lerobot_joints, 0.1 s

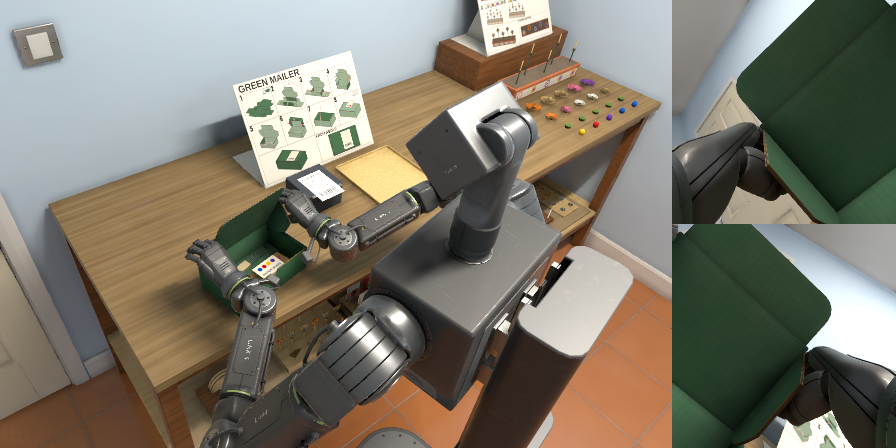R joints 55 40 -93 108 -48 -73 109, 583 -104 929, 88 5 -48, 48 3 88, 10, tips 13 28 104, 18 51 105, 4 50 105, -11 51 103, -23 52 92. L joints 22 32 -52 109 -59 -53 89, 581 117 933, 88 0 -48, -48 -1 -88, 9, tips 13 -29 104, 18 -50 105, 3 -50 105, -10 -51 102, -23 -52 92. Torso joints 708. Base. Camera -147 551 1770, 47 -57 -67, -74 -67 5
{"right_j1.pos": 54.8, "right_j2.pos": 40.1, "right_j3.pos": -92.7, "right_j4.pos": 107.5, "right_j5.pos": -48.4, "right_j6.pos": -72.7, "right_j7.pos": 108.8, "right_grip.pos": 12, "right_thumb_x.pos": 13.0, "right_thumb_y.pos": 28.5, "right_thumb_z.pos": 104.2, "right_index_x.pos": 17.6, "right_index_y.pos": 51.5, "right_index_z.pos": 104.9, "right_middle_x.pos": 3.7, "right_middle_y.pos": 49.7, "right_middle_z.pos": 105.4, "right_ring_x.pos": -10.7, "right_ring_y.pos": 50.6, "right_ring_z.pos": 102.5, "right_little_x.pos": -22.9, "right_little_y.pos": 52.5, "right_little_z.pos": 91.8, "left_j1.pos": 22.4, "left_j2.pos": 31.9, "left_j3.pos": -51.6, "left_j4.pos": 108.7, "left_j5.pos": -58.7, "left_j6.pos": -53.5, "left_j7.pos": 89.0, "left_grip.pos": 11, "left_thumb_x.pos": 12.6, "left_thumb_y.pos": -28.7, "left_thumb_z.pos": 104.5, "left_index_x.pos": 17.9, "left_index_y.pos": -50.1, "left_index_z.pos": 105.3, "left_middle_x.pos": 3.2, "left_middle_y.pos": -50.0, "left_middle_z.pos": 104.9, "left_ring_x.pos": -10.0, "left_ring_y.pos": -50.9, "left_ring_z.pos": 102.1, "left_little_x.pos": -23.1, "left_little_y.pos": -52.1, "left_little_z.pos": 91.9, "t1.pos": 708.1, "forward.pos": 0.0, "left.pos": 0.0, "turn_left.pos": 0.0}

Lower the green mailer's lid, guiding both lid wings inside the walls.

{"right_j1.pos": 50.3, "right_j2.pos": 42.1, "right_j3.pos": -91.9, "right_j4.pos": 109.4, "right_j5.pos": -54.1, "right_j6.pos": -71.1, "right_j7.pos": 105.6, "right_grip.pos": 6, "right_thumb_x.pos": 13.0, "right_thumb_y.pos": 33.5, "right_thumb_z.pos": 102.2, "right_index_x.pos": 17.6, "right_index_y.pos": 49.5, "right_index_z.pos": 103.9, "right_middle_x.pos": 3.7, "right_middle_y.pos": 48.7, "right_middle_z.pos": 104.5, "right_ring_x.pos": -10.8, "right_ring_y.pos": 50.6, "right_ring_z.pos": 102.6, "right_little_x.pos": -22.9, "right_little_y.pos": 53.0, "right_little_z.pos": 91.6, "left_j1.pos": 19.9, "left_j2.pos": 33.8, "left_j3.pos": -53.2, "left_j4.pos": 110.5, "left_j5.pos": -62.3, "left_j6.pos": -53.8, "left_j7.pos": 89.0, "left_grip.pos": 10, "left_thumb_x.pos": 12.8, "left_thumb_y.pos": -28.7, "left_thumb_z.pos": 104.5, "left_index_x.pos": 18.3, "left_index_y.pos": -49.9, "left_index_z.pos": 105.1, "left_middle_x.pos": 3.2, "left_middle_y.pos": -50.0, "left_middle_z.pos": 105.0, "left_ring_x.pos": -10.0, "left_ring_y.pos": -50.7, "left_ring_z.pos": 102.0, "left_little_x.pos": -23.5, "left_little_y.pos": -52.5, "left_little_z.pos": 92.0, "t1.pos": 707.8, "forward.pos": 0.0, "left.pos": -0.1, "turn_left.pos": 0.0}
